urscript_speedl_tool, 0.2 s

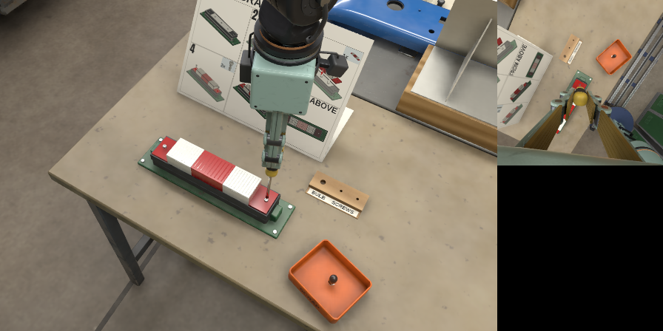R 63 648 466, 0 100 0, -15 0 -99, 31. Camera 890, 2 83 55, 100 -3 0

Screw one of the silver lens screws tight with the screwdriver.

speedl(in_tool([0.000, 0.000, 0.003, 0.00, 0.00, -0.01]), a=5)
rq_move(222)
